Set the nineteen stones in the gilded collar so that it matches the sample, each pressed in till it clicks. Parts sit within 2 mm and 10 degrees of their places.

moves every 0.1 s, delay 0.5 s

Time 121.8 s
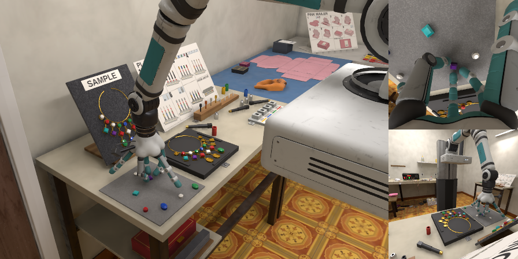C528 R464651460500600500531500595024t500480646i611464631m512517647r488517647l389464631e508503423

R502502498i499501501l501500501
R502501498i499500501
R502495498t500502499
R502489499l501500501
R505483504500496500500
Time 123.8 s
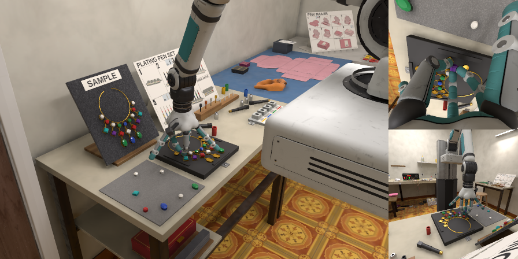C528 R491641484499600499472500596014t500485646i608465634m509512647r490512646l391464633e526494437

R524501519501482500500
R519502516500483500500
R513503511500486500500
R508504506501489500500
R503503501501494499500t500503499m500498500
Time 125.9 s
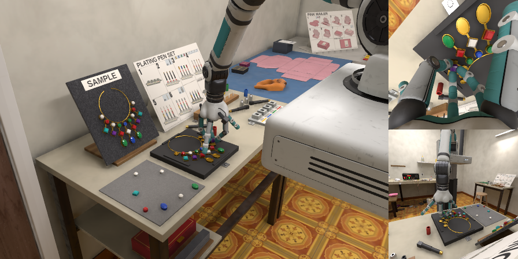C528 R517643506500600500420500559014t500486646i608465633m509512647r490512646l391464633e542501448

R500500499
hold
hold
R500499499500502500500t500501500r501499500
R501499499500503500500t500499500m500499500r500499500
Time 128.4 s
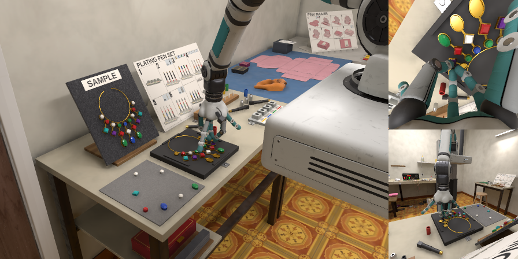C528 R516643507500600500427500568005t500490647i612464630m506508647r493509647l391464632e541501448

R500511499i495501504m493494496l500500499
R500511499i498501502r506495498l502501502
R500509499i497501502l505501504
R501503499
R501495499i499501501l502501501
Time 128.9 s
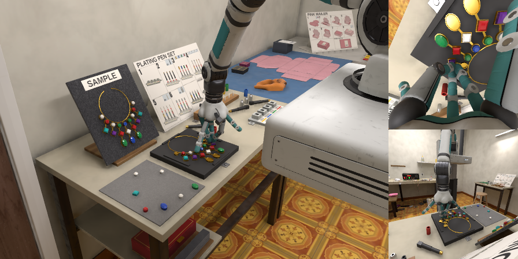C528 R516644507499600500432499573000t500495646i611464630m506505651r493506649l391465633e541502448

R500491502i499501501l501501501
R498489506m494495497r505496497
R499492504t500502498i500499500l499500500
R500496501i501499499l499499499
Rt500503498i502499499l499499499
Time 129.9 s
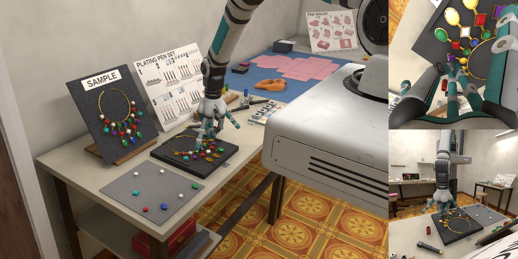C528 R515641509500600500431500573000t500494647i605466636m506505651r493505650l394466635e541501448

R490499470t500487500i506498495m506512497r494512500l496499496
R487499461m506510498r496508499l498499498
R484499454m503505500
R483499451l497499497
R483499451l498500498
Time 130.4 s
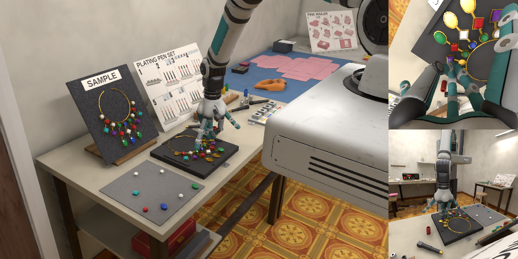C528 R514641507500600500431500573001t500492646i607465634m506505650r493506649l392465633e541500447

R483499451l499500499
R483499451
R483499451l498499498
R484500451
R484501451
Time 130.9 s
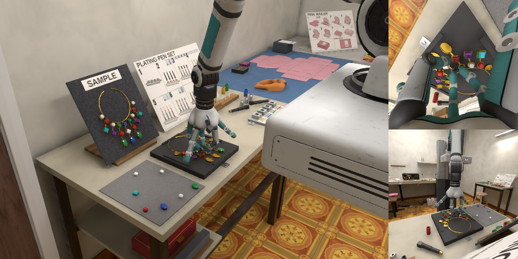C528 R507641486500600501431499573026t500479646i613463629m512517647r488517647l388463630e533490440

R484504452l499500499
R486509458
R489513467
R493514479
R497513490l498499498
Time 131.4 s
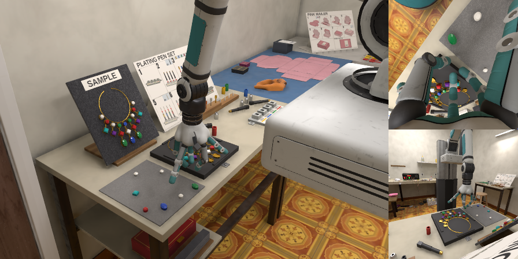C528 R497641459500600501431499573026t500479646i613463629m512517647r488517647l388464630e522484430

R500507496
hold
Rl499500499
R501499501
hold
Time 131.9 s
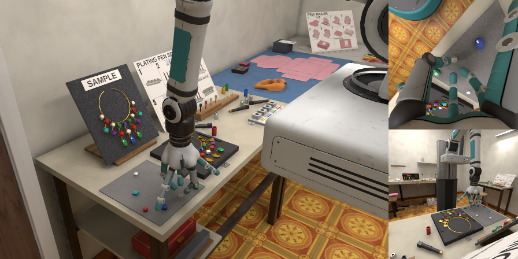C528 R490646439500600501431500573026t500479646i613463629m512517647r488517647l389464631e511486421

hold
hold
R502500501l498499498
hold
hold
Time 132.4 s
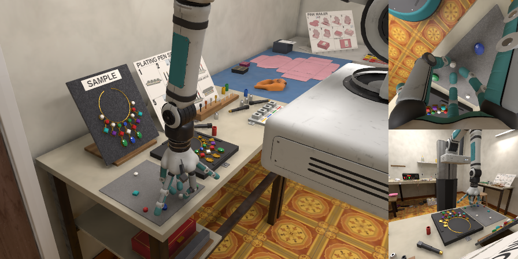C528 R489648438500600500431500573026t500479646i613463629m512517647r488517647l388464630e511488421

Rl500500499
hold
R501501500t500503500m498497500r502497500
R501506500t500505500m497495500r503496500
R501508499m497495500r503496500
R501506499t500505500m496495500r503495500
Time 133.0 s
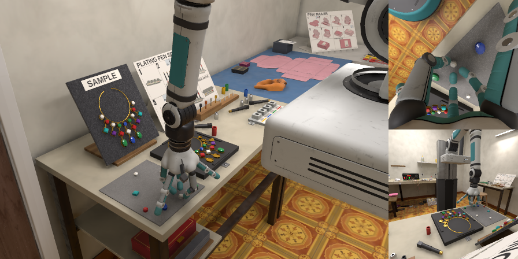C528 R490649438500600500431500573026t500479646i613463629m512517647r488517647l387463629e511488421

R500502500t500505500m497496499r503495499
R502502500t500501500m499499500r501499500
Rt500502498i498501502m497498498r502498498l497499497
Ri495502504l499500499
Rt500503499i494502505m497497499r502498499
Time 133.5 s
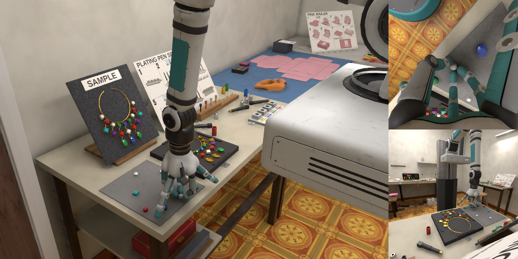C528 R489651438500600500431500573016t500483646i613463629m509512647r490513647l391465633e510490421

Ri494502505l500500499
R503498499
R503493499i497501502l498499499
R503485505
R505477515500501500500
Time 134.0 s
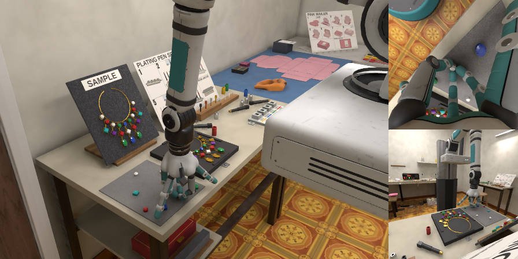C528 R489651439499600500431499573011t500486646i609465632m508510646r492511646l393465634e510490421

R509478527i500500501l500500499
R512484539500501500500l502501502
R514490547500501500500i499500501l503501502
R515495549500502500500i501499499r501498499l503501502
R515498549i503499497l501500500
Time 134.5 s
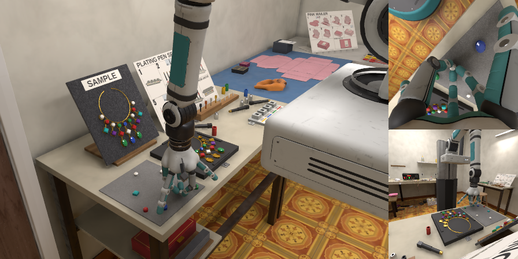C528 R490647440500600500431500573011t500486647i604466636m508510647r492511647l393465635e511488421

R515499549500501500500i501500499m498497498l501500500
R515499550500501500500
R515500550500502499500i498501502
R515499549
R515499549501501500500
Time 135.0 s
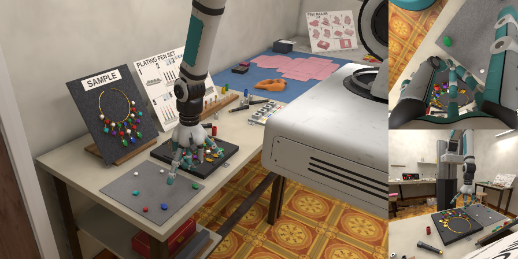C528 R496641463499600500434500575011t500486647i605466636m508510647r491511647l396466637e522484430

R514499546501502500500i501500499l499500500
R512500540
R509502531501501500500
R506505520i499500500m499498498
R503505510501501500500
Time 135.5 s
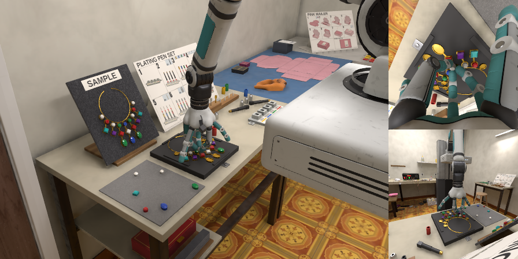C528 R504641490500600499435501576011t500486647i605466636m508510647r491510647l397466637e532493441

R502502503
hold
hold
hold
hold
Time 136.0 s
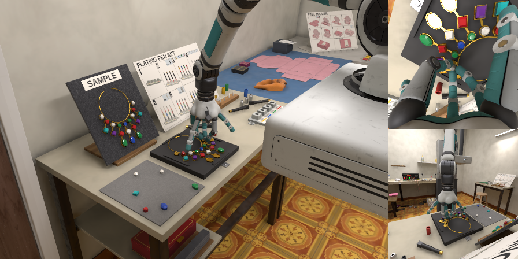C528 R509643508500600500437500578011t500486647i604466636m508510647r491510647l396466636e538503446

hold
R500499498
hold
R500498499
R500498499
hold
R500500499
R500504500
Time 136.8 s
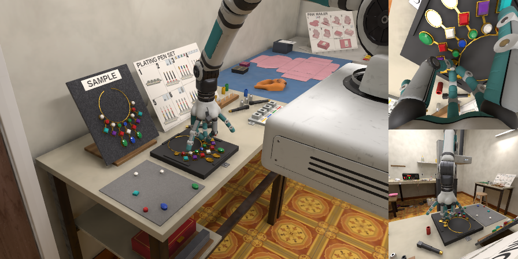C528 R510643508500600500437500578011t500486647i604466636m508510646r491510647l396466637e538504447

R500507500
R500507499
R500504499
R501501499t500503498m499498500
R501500499
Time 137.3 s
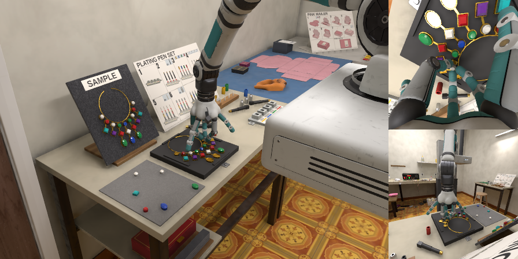C528 R509643508500600500437500578011t500486647i604466636m508510646r491510647l396466637e538504447

hold
hold
R500500499500501500500t500502499
R500499499500503500500t500501500m500499500r500499500
R501498499t500499500m500501500r500501500
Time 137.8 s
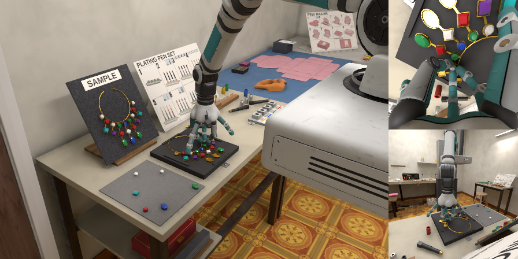C528 R509646508500600500437500578011t500486646i604466636m508510646r491510647l396466637e538507447

R501496500m501501500r500501500
R501491500m501501500r499501500
R501489499t500499500m501501500r499501500
R501492498t500498500m502502500r498502500
Ri503499498m502503500l498499498
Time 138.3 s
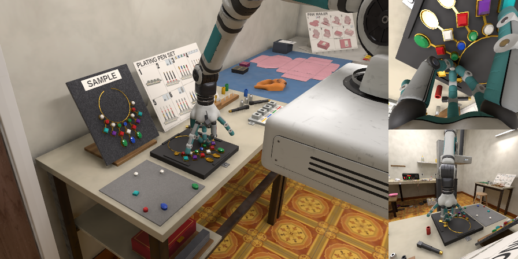C528 R509646508500600500439500579011t500486646i604466636m508510647r491510647l396466637e538507447

Ri506498496r499502500l494498496
Ri507498495l493498494
Rt500501501i506498495m497498500r502499500l493498494
R500498500500503500500t500505500m496496499r504496500
R500498501500506500500m496495499
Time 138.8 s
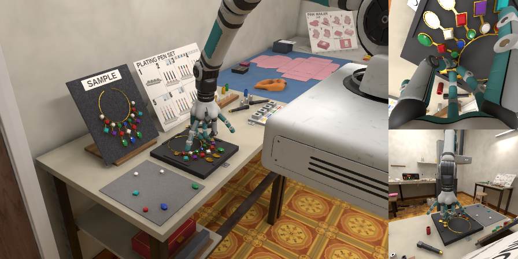C528 R509643508500600500439500580015t500484646i604466636m509511647r490512647l396466637e538504447

R500499501500508501500t500506500m496495500r503495500
R500500501500508501500t500505500m497496500r503495500
R500499501500507500500t500505500m496496500r504495500
R500499501500507500500t500505499m495494501r506494501
R500499500500507500500t500502499m496496500r505495500
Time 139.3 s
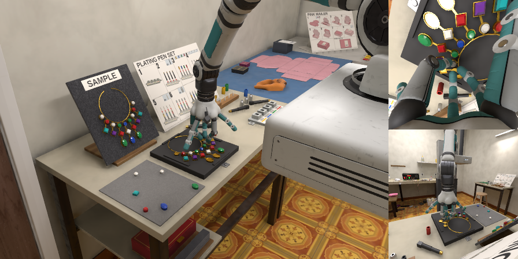C528 R509643508500600500441500581015t500485647i612464630m509512647r491513647l388464630e538504447

R501500499500507500500t500503498i498500502m496496496r505496496l503501503
R501503499i497501503m495496496r505496495l505501504
R501507499500502500500i496501503l506502505
R500508499t500503499i497501503l506502505
R500509499m495497497
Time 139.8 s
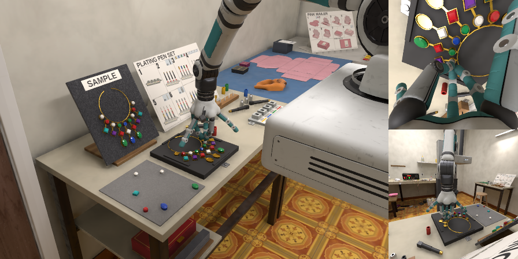C528 R509643509500600500453500588001t500493647i613464630m506507649r493507649l388464629e538505447

R500510499i497501503
Ri498501501
R500501499i499500500l501500501
R500494500i500500499
R501490503i498501502
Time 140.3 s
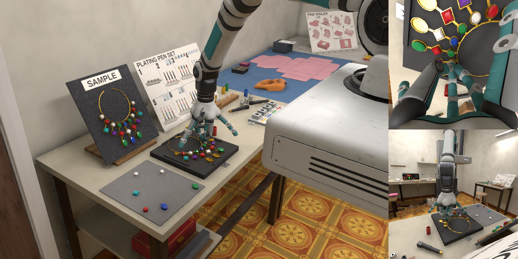C528 R509644509500600500459500591000t500495645i609465633m506505649r494506649l393465634e538506447

R501487506
R501491504l500500499
hold
Ri500500499l500501500
Ri501500499r504496497l500500501
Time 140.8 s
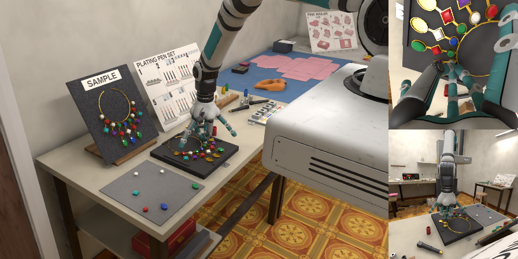C528 R509644509500600499459501591000t500495646i606465634m506506649r494506649l396466636e538506447

Rm496497497l500500501
R498499495t500497500i503499498m499500498r501500498l499499499
R494499490t500489501i505498496m504508499r496507499l495498496
R487499482t500484501i507497494m507512499r495509498
R482499475t500486501m507513501r493513501l494498495
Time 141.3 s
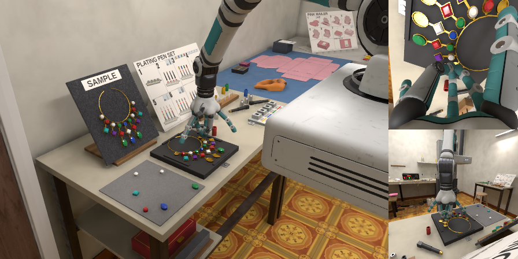C528 R509641511500600500459500591000t500495646i604466637m506506649r494506649l396466636e539504447

R475499467m504507500r496508500
R472499461l496499497
R470499458l496499496
R469499457
R469499458
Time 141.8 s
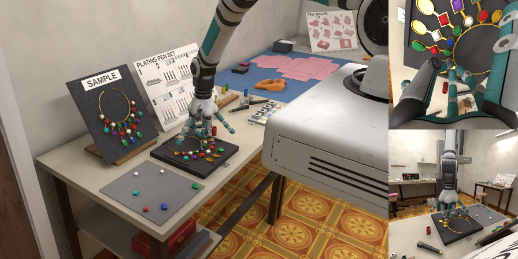C528 R506641507500600500459500591012t500485647i609465632m509511647r491510647l394465635e537502446

R470499458l496499496
R470499458l496499496
R470499458
R469499459
R469499459
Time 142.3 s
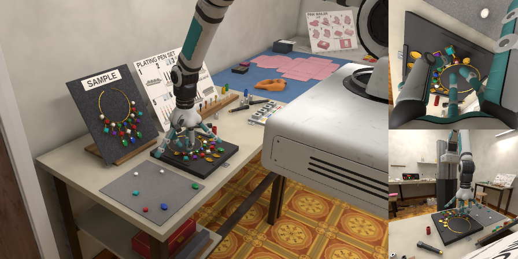C528 R490641487500600500459500591028t500477647i612463630m513518647r487518647l390464632e525496437

R470501458
R471504460
R475509465
R480513472
R488514482
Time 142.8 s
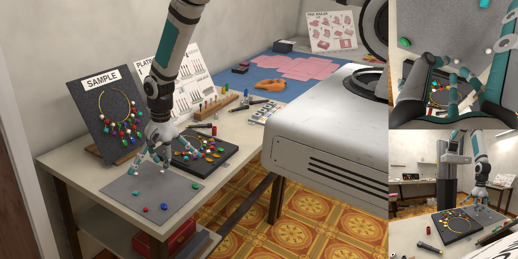C528 R473641464500600500459500591028t500477647i612463629m513518647r487518647l390464632e513492426

R494512491
R499507497
hold
R501499500
hold
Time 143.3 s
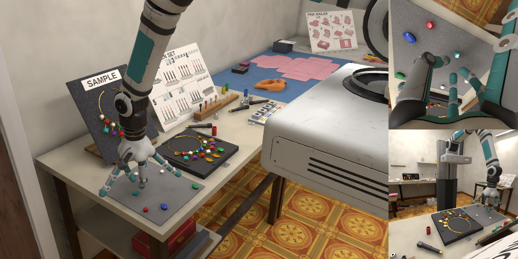C528 R458645444500600500459500591028t500477647i612463629m513518647r487518647l390464632e503496414

hold
hold
R502499501
hold
R502499501
hold
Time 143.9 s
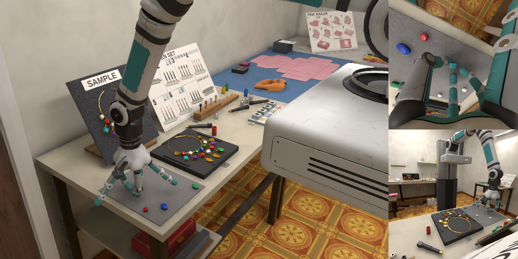C528 R456649441500600500459500591028t500477647i612463629m513518647r487518647l390464632e502499413

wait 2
R501504500t500504500m497497500r502497500l497499497
R501509499t500506500m497495500r503495500
R501508499t500506500m497495500
R501504500t500506500m496495500r503495500
Rt500503499m498498499r502498499l498499498
Rt500504498i498501501m498497498r503498498l500500499
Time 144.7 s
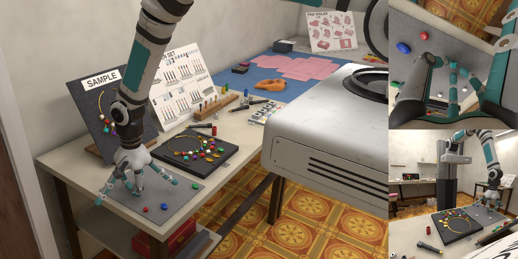C528 R456649442500600500459500591028t500477647i612463629m513518647r487518647l390464632e502499413

Rt500503498i498501502m498497498r502498498l501500500
Ri497501503r502498499l501500501
Ri496502504
R502501500i497501502
R502496500
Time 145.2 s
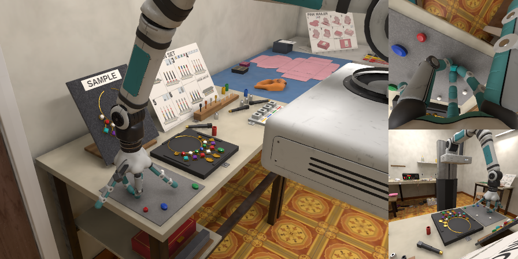C528 R456651442499600500459500591016t500484647i612463629m509513647r490513647l389464631e501501413

R504489501
R508480508500498500500i499500501
R514476516500496500500
R523480526500494500500i498501502r501498499
R530487534500493500500
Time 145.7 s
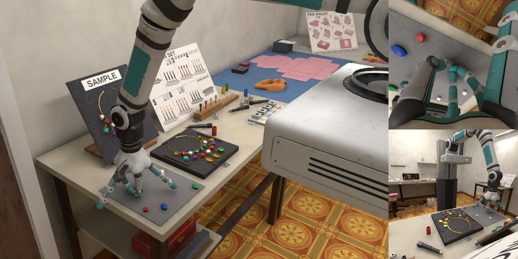C528 R456651442500600500459500591014t500485646i608465634m509512646r491512646l392465633e501502414

R533493538500493500500
R533497540500493500500
R534499539500492500500
R533499539500492500500
R533499539501493499500
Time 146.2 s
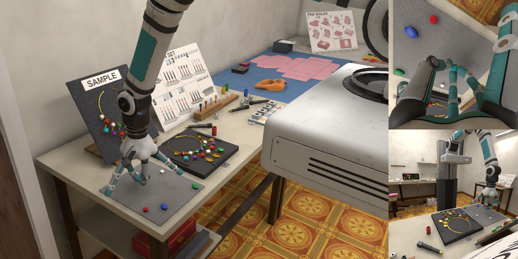C528 R462643448500600500454500589014t500485646i606465635m509512647r491512646l391464633e506493417

R534499539501493499500
R533499539500493500500
R533499539500493500500
R534500539501493500500
R533499539501493500500
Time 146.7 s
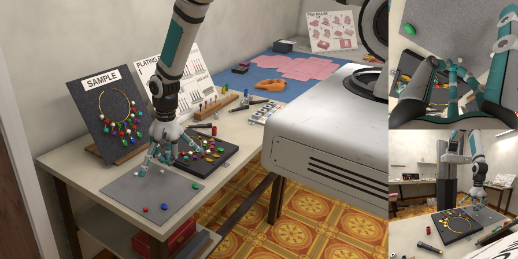C528 R479641470499600499442500581014t500485646i606466635m509512647r491512646l391464633e517492430

R533499539500493500500
R532499538500492500500
R529500534501492500500
R525501528501493499500
R517503519501494499500
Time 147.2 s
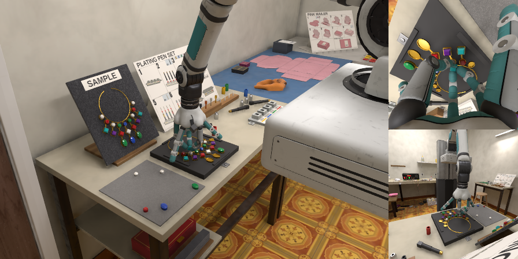C528 R498641491499600500431500573014t500485646i606466635m509512647r491512646l391464633e530496440

R510505511501496500500
R504504504500498500500
hold
hold
R500498499501500500500
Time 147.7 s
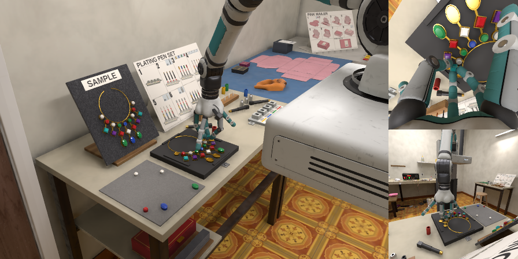C528 R514642511500600500422500562014t500485646i606466635m509512647r491512646l391464633e541503448

hold
hold
R501499499
hold
hold
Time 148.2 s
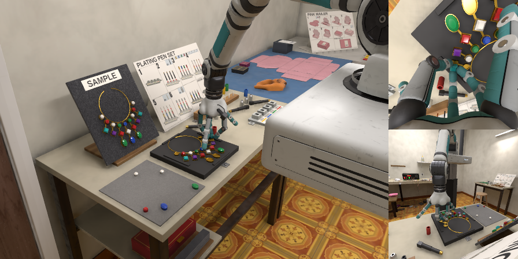C528 R516643514500600500419500559014t500485646i606466635m509512647r491512646l391464633e543507449

R500499498
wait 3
R500503500
R499507500
R500507499
R500504499
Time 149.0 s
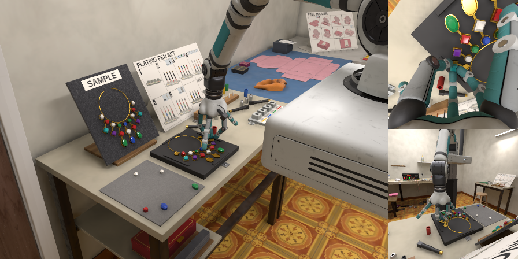C528 R516643514500600500419500559014t500485646i606466635m509512647r491512646l391464633e543506449

hold
R500500499
hold
hold
R501500500500501500500t500502500m498499500
R501499500500502500500t500501500m499500500r500499500
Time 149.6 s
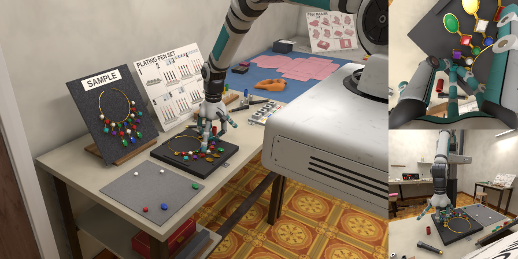C528 R516646514500600500419500559014t500485646i606466635m509512647r491512646l391464633e542509449

R501498499t500500499m500501500r499500500
R501495499500501500500t500499499r499501500
R501491500m501501500r499501500
R500489499t500499500r499501500
R500492499t500498500m502502500r499502500
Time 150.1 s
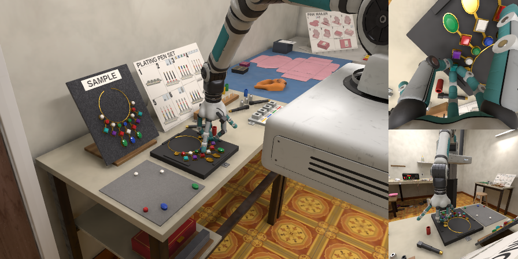C528 R516646514500600500419500559014t500485647i606466635m509512647r491511646l391464633e542509449

Ri502499498l499500499
Ri504498496r499502500l498499498
Rt500499500i505498495l497499497
Rt500501500i506498495m498498499r501499500l496499496
R500498500t500504500m496496499r503497500
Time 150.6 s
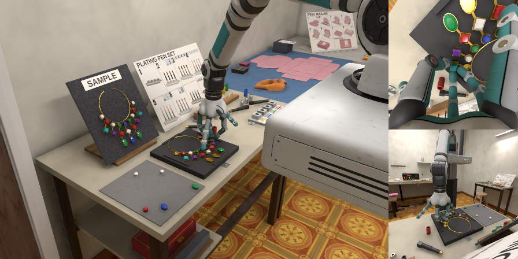C528 R516644514500600500420500561017t500483646i606466635m510513647r490513646l391464633e542507449

R499498500m496496500
R498499500t500504500m497496500r503496500
R498500500t500504500m497496500r503496500
R499500501500499500500t500504500m497496500r503496500
Rt500504500m497496500r503496500
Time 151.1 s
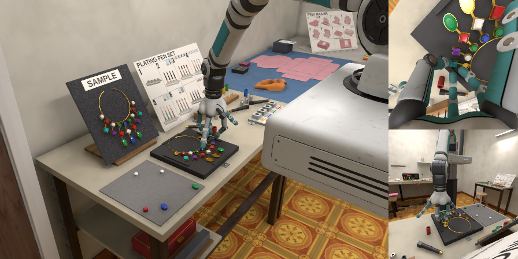C528 R516643514500600500420500560021t500482646i611464631m511515647r489515646l391464632e542506449

R500499499t500504500m496495501r504495499
Rt500504500m495494501r505494501
R500503499t500505500r505495501
R500507499t500502500
R501508499t500503498i498501502m494495497r506495497l498499498
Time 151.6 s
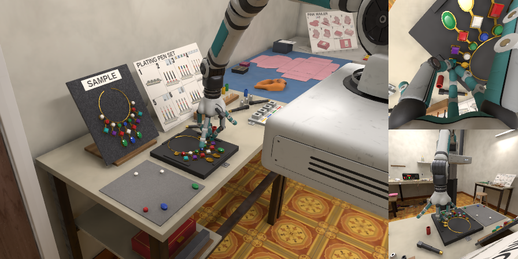C528 R515643515500600500420500560008t500488646i613463629m507509647r493510647l391465633e542507449

R501511499i497501503l499500499
R500511499i496501504r506495497l501500500
R500509498
R500502498i497501502l499500499
R500494499l498499498
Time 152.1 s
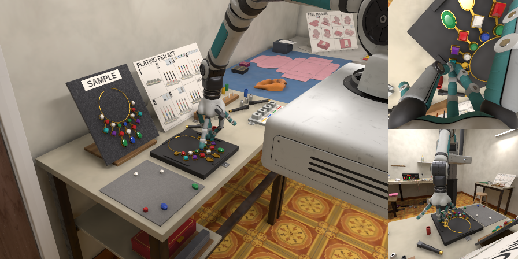C528 R515644515500600500420500560000t500494647i613463629m506505651r493506651l391465633e542508449

R499490502i498501502m494495497
R498488505i496501503
R499492503
Ri499501501
R500499499i499501501
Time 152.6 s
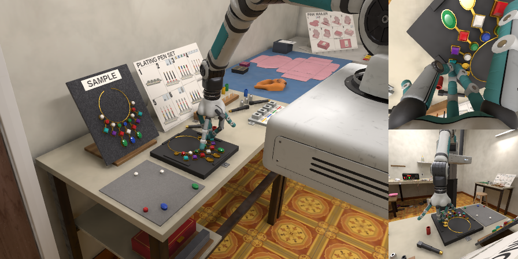C528 R515644515500600500420500560000t500494645i609465633m506505651r494505650l395466636e542509449

Rt500503499
Ri499500501
hold
R499499497t500501499i500500499m495498498r505498498l498499498
R497499492t500495499i503499497m499503499r501504498
